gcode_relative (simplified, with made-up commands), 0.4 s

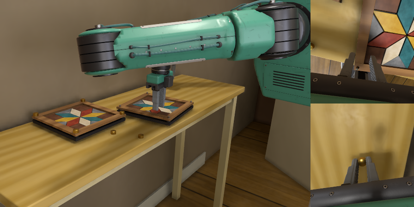R 689 -183 929, 0 -1 -100, 98 18 0, 17. L 457 188 927, 1 0 -100, 18 -98 0, 33. Base. Camera -171 976 1280, 60 -73 -33, -76 -64 4

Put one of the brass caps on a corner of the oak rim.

T1 G91 G1 X-15.0 Y97.4 Z-0.3 A0.4 B0.1 C0.4 S0.0
T2 G91 G1 X-20.2 Y64.7 Z-0.5 A-0.2 B-0.1 C-0.5 S32.6
